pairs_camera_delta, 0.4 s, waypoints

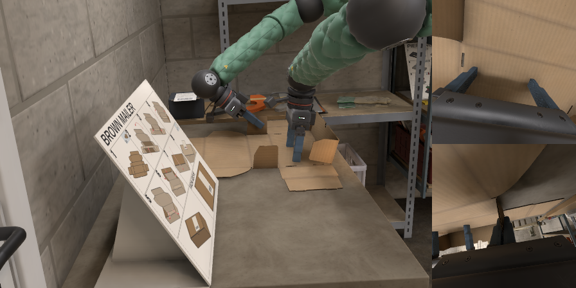R 135 -62 1477, 80 57 19, 0 -32 95, 2. L 212 16 1302, -7 94 32, 0 -32 95, 110. Base. Camera 463, -6 -94 -32

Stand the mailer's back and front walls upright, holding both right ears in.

R: position x=+14 y=-6 z=-2 rotation rx=+0.3 ry=-6.8 rz=+20.0 grip=-2 | L: position x=+0 y=+9 z=+4 rotation rx=+0.2 ry=+0.1 rz=-0.1
